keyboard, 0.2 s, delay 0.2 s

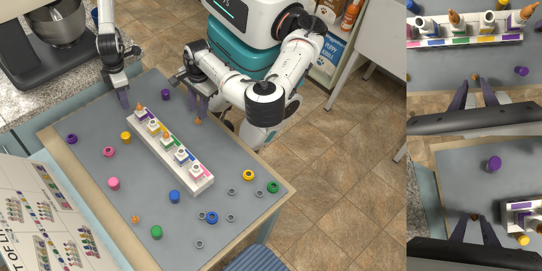R -277 987 835, 0 100 0, 42 0 -91, 36. L -10 943 757, 0 100 0, -71 0 71, 36. Base. Camera 1019, 1 82 57, 100 -1 0

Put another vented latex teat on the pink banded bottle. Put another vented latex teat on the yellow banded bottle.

L> f17
